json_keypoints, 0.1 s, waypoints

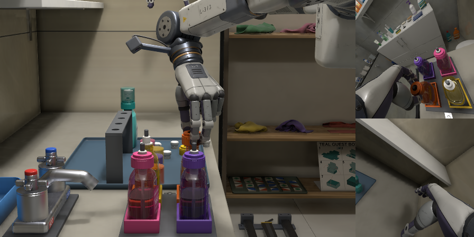R 569 -258 393, 0 0 -100, 100 0 0, 96, tips 15 -12 123, 21 106 124, 4 106 125, -13 107 122, -28 104 102. L 388 462 141, 0 0 -100, 54 -84 0, 30, tips 15 -24 124, 24 -70 125, 6 -68 125, -10 -43 56, -22 -42 51. Base. Camera 244 1483 377, 16 -97 -19, -99 -17 0
{"right": {"points": [568.9, -258.1, 513.4, 511.0, -258.0, 393.4, 627.0, -258.0, 393.4], "thumb": [15.0, -12.0, 123.1], "index": [21.1, 105.6, 124.2], "middle": [4.0, 106.3, 125.3], "ring": [-12.5, 106.7, 121.6], "little": [-28.1, 104.4, 102.2]}, "left": {"points": [387.8, 461.3, 261.3, 401.1, 440.3, 141.3, 374.2, 482.7, 141.4], "thumb": [15.1, -23.7, 124.1], "index": [24.0, -69.5, 125.4], "middle": [6.3, -68.4, 124.7], "ring": [-9.7, -43.1, 55.7], "little": [-21.9, -41.6, 51.0]}, "base": [0.0, 0.0, 0.000]}

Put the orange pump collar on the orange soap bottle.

{"right": {"points": [568.4, -258.4, 514.0, 510.5, -258.3, 393.9, 626.5, -258.3, 394.0], "thumb": [14.9, -12.0, 123.1]}, "left": {"points": [388.0, 461.9, 258.9, 397.3, 445.9, 138.9, 378.2, 476.9, 138.8], "thumb": [18.8, -53.3, 114.1], "index": [22.2, -52.5, 120.4], "middle": [5.8, -55.5, 119.8], "ring": [-9.8, -43.3, 55.5], "little": [-21.4, -41.2, 51.4]}, "base": [0.1, -0.4, 0.000]}
